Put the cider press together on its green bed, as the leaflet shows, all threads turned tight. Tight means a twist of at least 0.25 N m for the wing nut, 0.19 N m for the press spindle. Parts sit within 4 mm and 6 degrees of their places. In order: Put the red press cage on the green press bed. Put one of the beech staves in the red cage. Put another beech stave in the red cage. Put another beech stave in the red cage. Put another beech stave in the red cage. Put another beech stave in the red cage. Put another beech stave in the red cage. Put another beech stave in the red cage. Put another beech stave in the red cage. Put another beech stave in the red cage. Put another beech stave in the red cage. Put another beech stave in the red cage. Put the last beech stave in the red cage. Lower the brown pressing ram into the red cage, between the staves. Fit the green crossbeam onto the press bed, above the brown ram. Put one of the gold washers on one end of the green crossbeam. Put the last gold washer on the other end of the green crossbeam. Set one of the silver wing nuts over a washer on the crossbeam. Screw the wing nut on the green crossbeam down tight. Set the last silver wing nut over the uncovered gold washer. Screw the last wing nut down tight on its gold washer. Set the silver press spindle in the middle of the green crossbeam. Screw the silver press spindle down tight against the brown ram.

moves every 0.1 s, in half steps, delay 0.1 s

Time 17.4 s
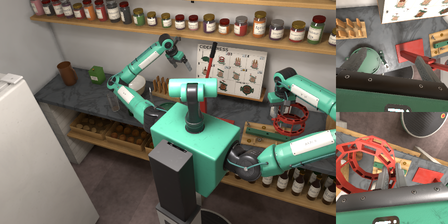C542 R605742500501600500400501493015e642684415 L499746618536592513571482431110e402742587

B490533507
B486543510
B484552513
B482558514
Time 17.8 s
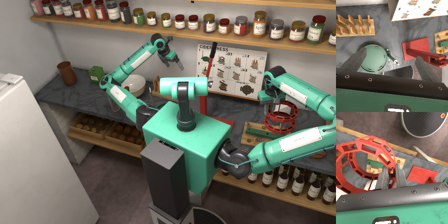C542 R592743506500600500400500491015e630684423 L484745623535593514572482433110e387742589

B481562515
B480564516
B480565516
B480562515
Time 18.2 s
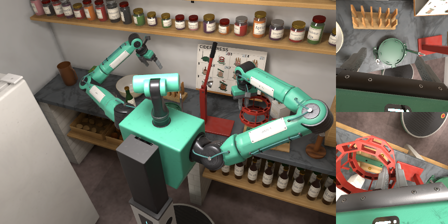C542 R564742520501600500401501487015e606684438 L450746631535592515575482436110e356742593

B482558514
B484551513
R506498495 B487543511
B490532508
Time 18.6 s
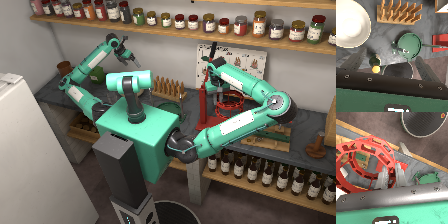C542 R536742531501600500402501483015e583684451 L418746638535592516577482439110e326742596

B493521505
B497510502
hold
hold
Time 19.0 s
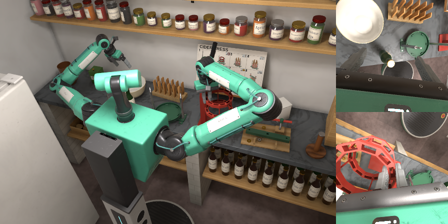C542 R525742535501600500402501481015e573684455 L406746640534592517578482440110e315743597

hold
hold
hold
hold
